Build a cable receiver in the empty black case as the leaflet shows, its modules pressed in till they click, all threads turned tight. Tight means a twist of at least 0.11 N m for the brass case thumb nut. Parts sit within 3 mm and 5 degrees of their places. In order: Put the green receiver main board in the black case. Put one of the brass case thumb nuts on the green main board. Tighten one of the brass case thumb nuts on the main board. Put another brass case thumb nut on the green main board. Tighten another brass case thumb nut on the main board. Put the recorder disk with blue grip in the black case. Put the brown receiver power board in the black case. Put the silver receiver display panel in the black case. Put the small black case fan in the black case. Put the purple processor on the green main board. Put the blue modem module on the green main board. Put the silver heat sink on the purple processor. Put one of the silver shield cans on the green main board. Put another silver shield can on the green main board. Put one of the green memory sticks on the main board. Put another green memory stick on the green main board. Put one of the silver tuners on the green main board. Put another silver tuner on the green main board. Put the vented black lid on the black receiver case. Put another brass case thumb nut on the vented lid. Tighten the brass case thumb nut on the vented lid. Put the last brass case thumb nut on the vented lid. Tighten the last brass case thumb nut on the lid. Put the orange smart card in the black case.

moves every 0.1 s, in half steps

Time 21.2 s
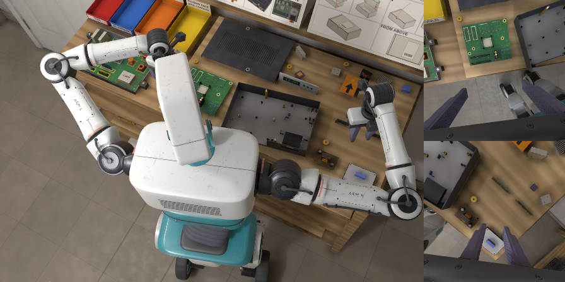C563 R592826411500600500600500510040e599781340 L441807455503600501587498451128e365741436

L498514500497492505500
L496512499499494504500
hold
hold
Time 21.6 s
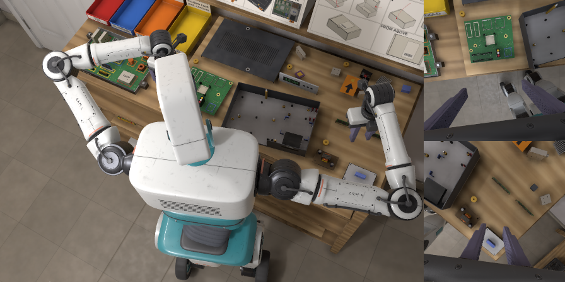C563 R592826411500600500600500510040e599781340 L440809455500600500589500454128e367741437

hold
E494503
E472513
E440527
E407542
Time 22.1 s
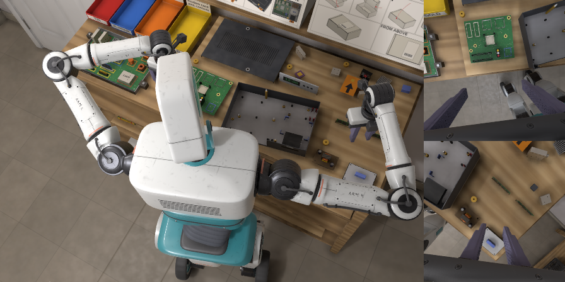C563 R592826411500600500600500510040e599781340 L440809455500600500589500454128e367741437

E383553
E374558
E381555
E403544
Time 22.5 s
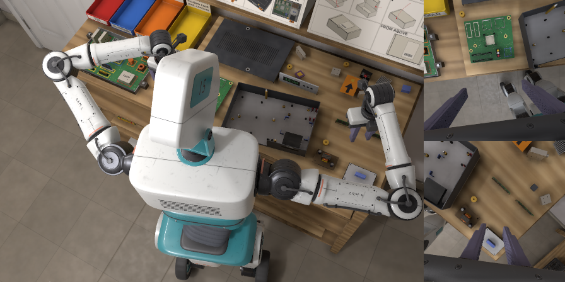C563 R592826411500600500600500510040e599781340 L440809455500600500589500454128e367741437

E438528
hold
hold
hold
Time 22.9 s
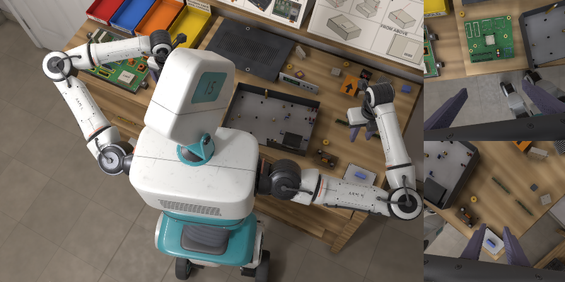C563 R592826411500600500600500510040e599781340 L440809455500600500589500454128e367741437

hold
hold
hold
L509516509498500501500
L518536519498500501460
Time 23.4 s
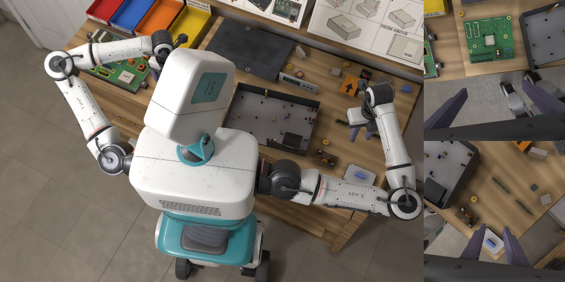C563 R592826411500600500600500510040e599781340 L441812456500600500589500454128e368742438

L529556531500500500460
L537572538500502500460
L540580543e547528535
L541582544502502499460e550530533
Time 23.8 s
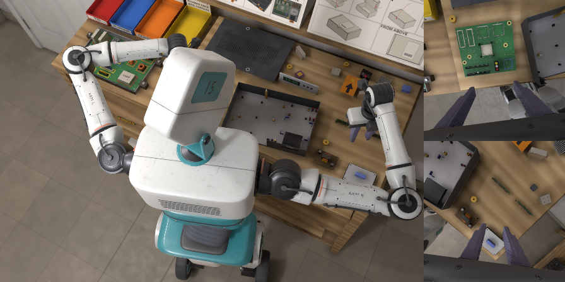C563 R592826411500600500600500510040e599780340 L449828465499600499588500453079e377747446

L543580543502502499460e548536530
L538576539502500499460e546538526
L525562529502500499473
L512544513
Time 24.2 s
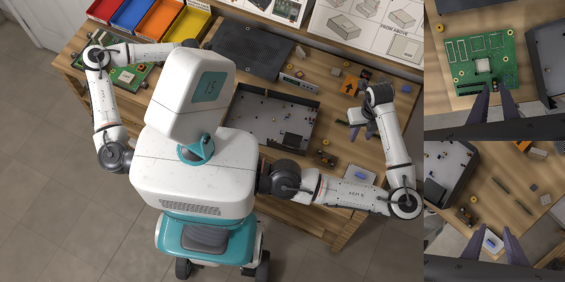C563 R592826411500600500600500510040e599780339 L456843472499600499588500452023e387755451

L505522504
hold
hold
hold
L498500501
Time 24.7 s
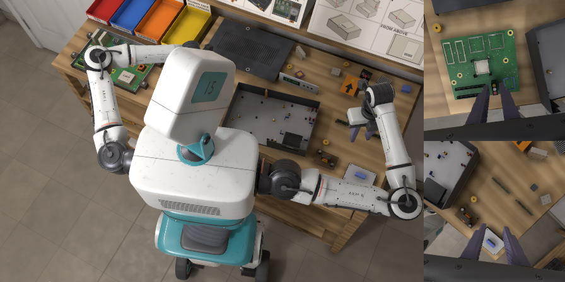C563 R592826411500600500600500510040e599780339 L457845472500600499588500452023e388756452

hold
hold
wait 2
L499516498
L500532500502500499500
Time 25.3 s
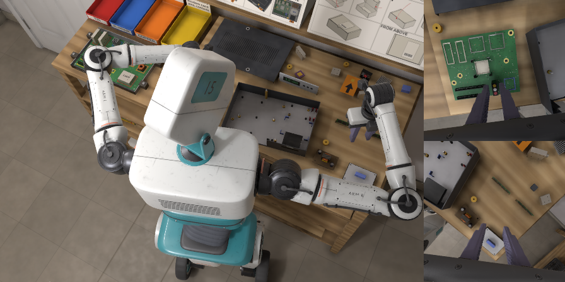C563 R592826411500600500600500510040e599780339 L456846472500600500588500452023e387757452

L500536500
L500532500
L500520500
hold
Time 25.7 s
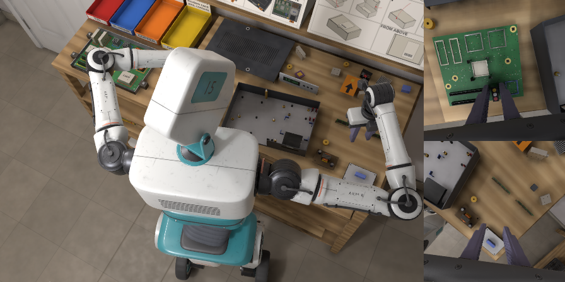C563 R592826411500600500600500510040e599780339 L456853472500600500588500452023e388761453

L500500500
L500500500500500500477
hold
hold
hold
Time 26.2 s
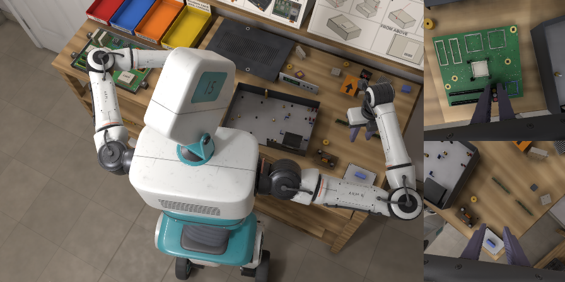C563 R592826411500600500600500510040e599780339 L456853472500600500588500452013e388761453

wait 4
L500496500
L500482500
L500466500
L500454500
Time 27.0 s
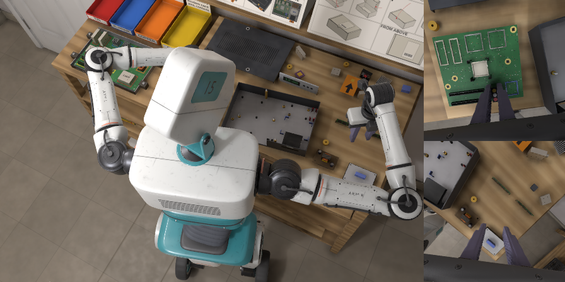C563 R592826411500600500600500510040e599780339 L456848472500600500588500452013e387759452

L503444498
L517430490
L536426479500498500500
L562452463500494500500e552466500
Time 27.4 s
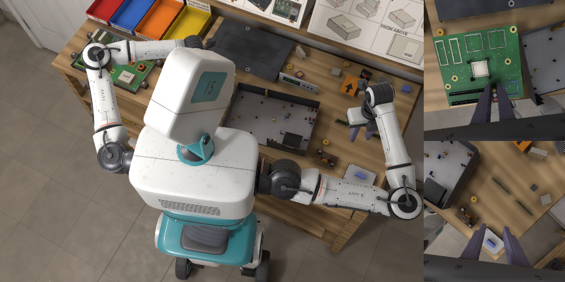C563 R592826411500600500600500510040e599780339 L462833469501600500589500454013e389752451

L580484450500494500500
L589500446501494502500
L591500445500492500500
L591500445499492498500
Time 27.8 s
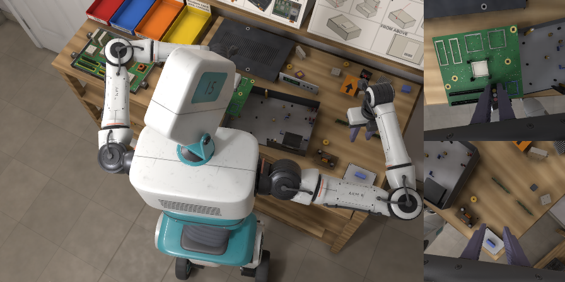C563 R592826411500600500600500510040e599781340 L482833456499600500591501459013e407749452

L591498445500492497500
L591500445502492499500
L589500446502494499500
L585504447500494500500
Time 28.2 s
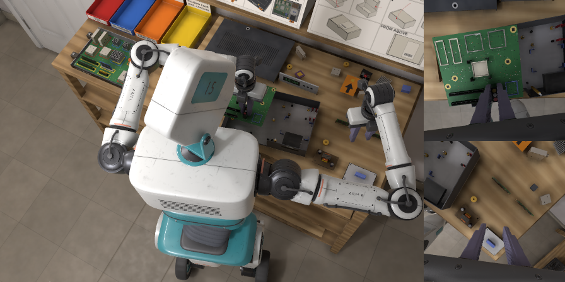C563 R592826411500600500600500510040e599781340 L502833444499600500593501464013e427749449

L577512453499494498500
L548526471
L516534491
L500522503
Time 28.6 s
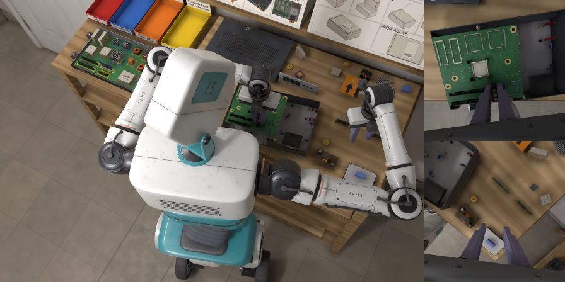C563 R592826411500600500600500510040e599781340 L511839439500600499594500466013e438753446

L497508502
hold
hold
L501514502503498500500
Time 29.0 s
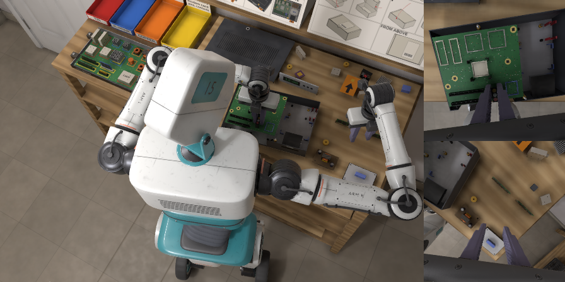C563 R592826411500600500600500510040e599781340 L510839439500600500594500466013e438754446

L501530502
L500540500
L500544500
L500538500
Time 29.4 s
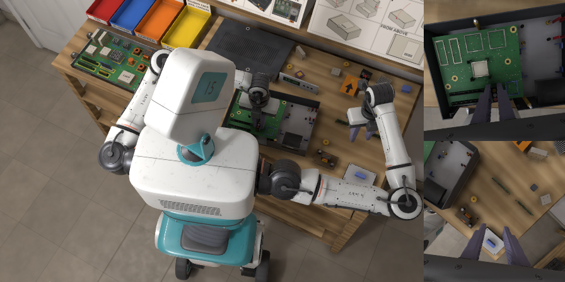C563 R592826411500600500600500510040e599781340 L511849439500600500594500467013e439758446

L500528500
L500522500
L500518500
L498512501
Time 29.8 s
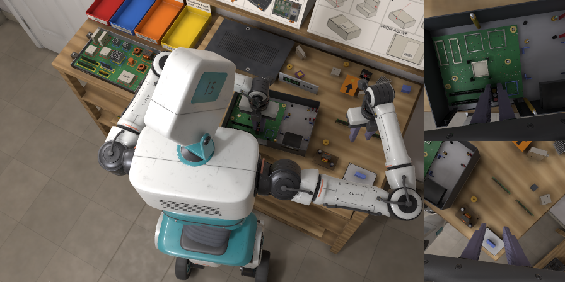C563 R592826411500600500600500510040e599781340 L511853439500600500594500467013e440761446

hold
hold
L500502500500500500510
L500502500500500500508
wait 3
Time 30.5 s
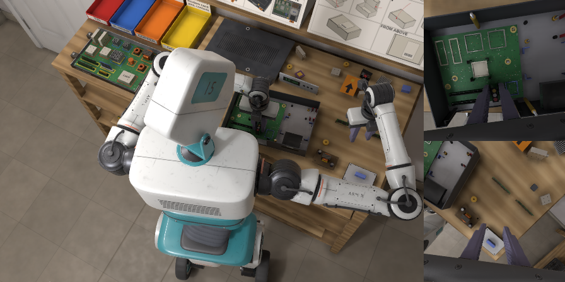C563 R592826411500600500600500510040e599781340 L511853439500600500594500467021e440761446

hold
L500494500
L500486500
L498478501
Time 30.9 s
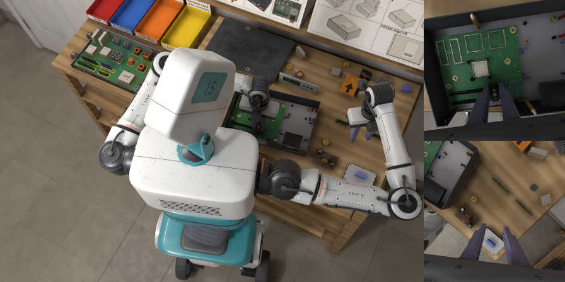C563 R592826411500600500600500510040e599781340 L511852439500600500594500467021e440760446

L500472500
L496466505
L489462515
L475456530503500500510
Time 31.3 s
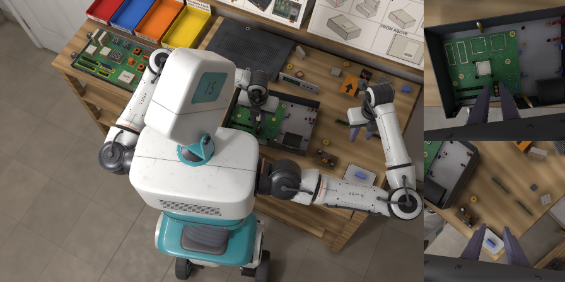C563 R592826411500600500600500510040e599781340 L509845441500600500594500467021e437756447

L463446548e457462509
L452450564504496499500
L444466577508492497500
L442482583512490496500
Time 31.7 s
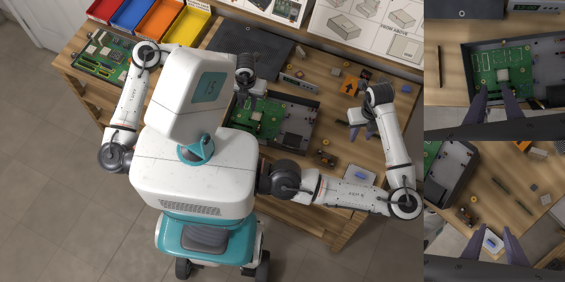C563 R592826411500600500600500510040e599780339 L499835454501600505595500469031e425749449

L441494586517488496500
L440500585517488496500
L440504585515490497500
L440510585512492499500
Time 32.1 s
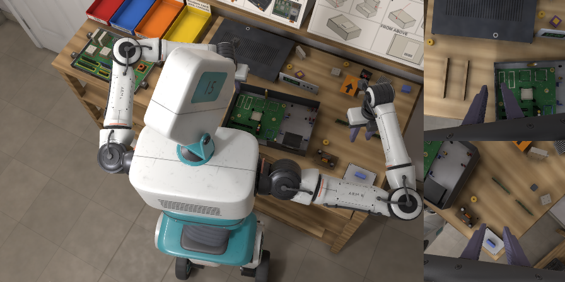C563 R592826411500600500600500510040e599780339 L486834473504599517597500478031e411748451

L439514583507494500500
L438518581504498499500
L439522580
L441524579
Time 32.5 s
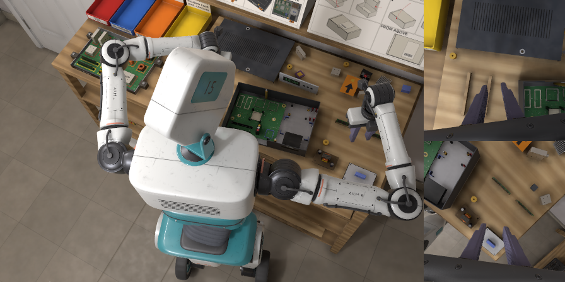C563 R592826411500600500600500510040e599780339 L472838492504598520598500480031e401752453

L441524579
L441526579
L441526579
L441524576
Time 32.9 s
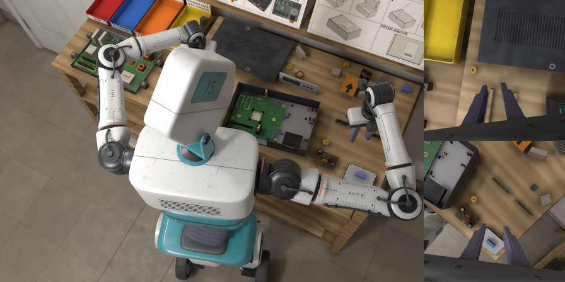C563 R592826411500600500600500510040e599780339 L459844509504598520598500480031e396759454

L443522575503498500500
L455524561
L474528539
L490524520
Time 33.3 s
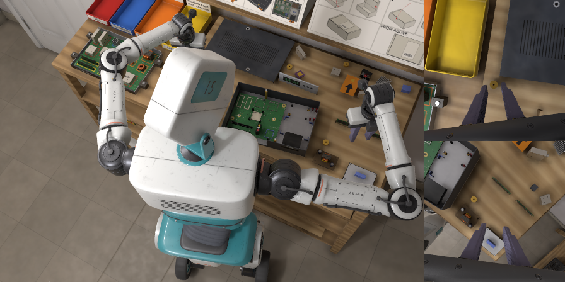C563 R592826411500600500600500510040e599780339 L449850522504598520598500481031e397766455

hold
hold
L500500500
hold
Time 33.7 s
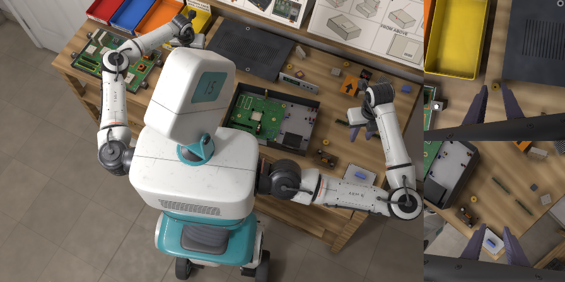C563 R592826411500600500600500510040e599780339 L449851523504598521598500481031e397767455

L500508500
L503518500
L504526502
L502528503
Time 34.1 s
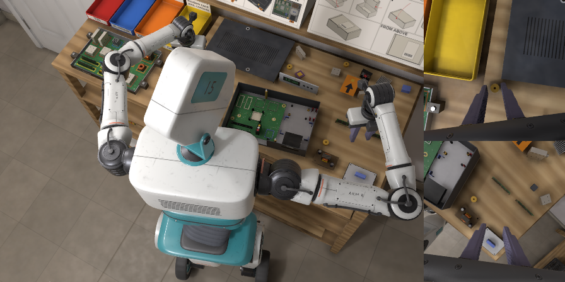C563 R592826411500600500600500510040e599780339 L449855524504598521598500481031e398769455

L501520504
hold
hold
L502500499500500500495
L500500500
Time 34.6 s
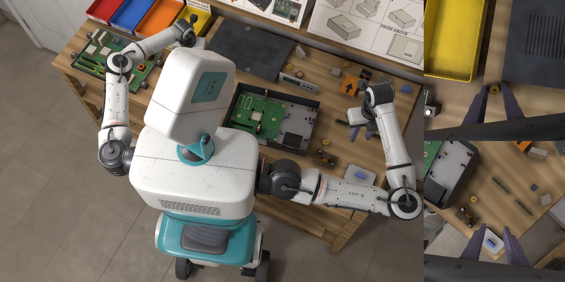C563 R592826411500600500600500510040e599780339 L449857524504598521598500481031e399771455

hold
hold
L500500500500500500495
hold
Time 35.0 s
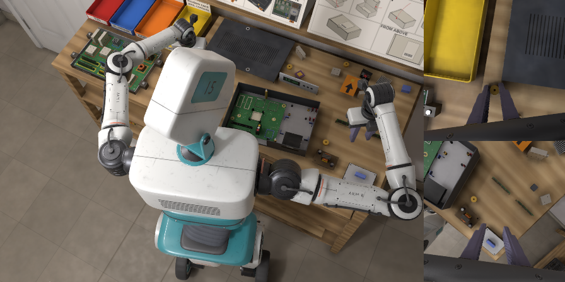C563 R592826411500600500600500510040e599780339 L449857524504598521598500481021e399771455

L500500500500500500495
hold
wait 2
L500498497500500500495
L508486487500496500500
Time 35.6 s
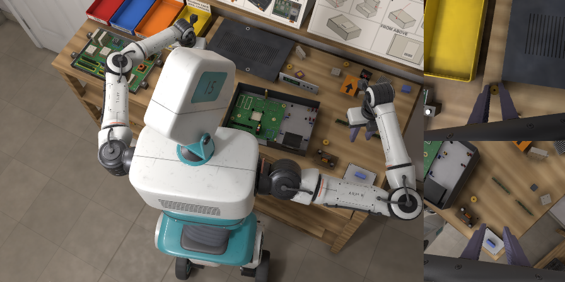C563 R592826411500600500600500510040e599780339 L449857523504598521598500481020e399770455

L516472474500490500500
L533464450498482501500e502456496
L546462427497474500500
L551460417499468498500
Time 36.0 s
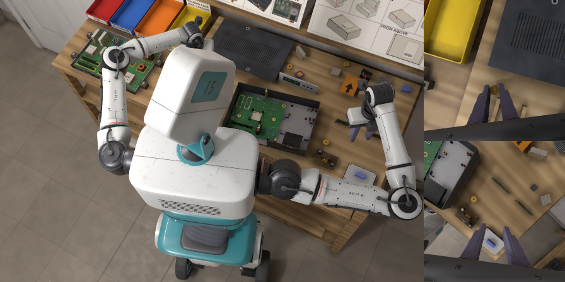C563 R592826411500600500600500510040e599780339 L458849511501598521600500497020e399762455

L551462417500468500500
L553464416498468501500
L553466413497466500500
L553472413497466500500
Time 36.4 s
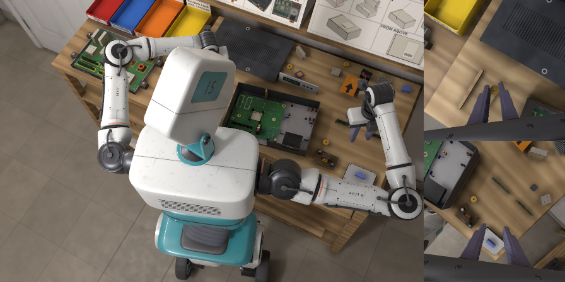C563 R592826411500600500600500510040e599780339 L469841492495598521597500522020e404752453

L555482412498466501500
L556490410500466500500e560474487
L558496409500466500500
L557498408499466498500
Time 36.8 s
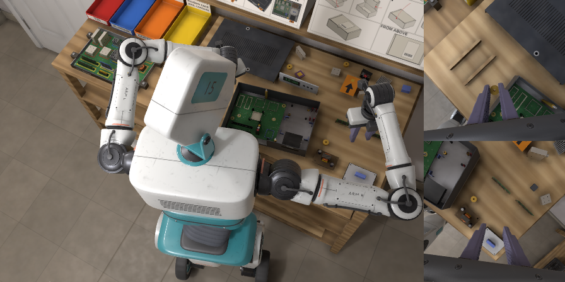C563 R592826411500600500600500510040e599780340 L482839472490598519588500547020e417747450

L555502412499466498500
L547520422500470500500
L539536438500476500500
L522544465499486498500
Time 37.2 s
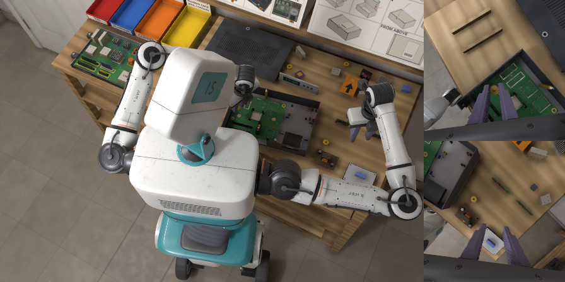C563 R592826411500600500600500510040e599780340 L491844456486598517577500564020e431748447

L507542490
L500526500
L500508503
hold
L500500500
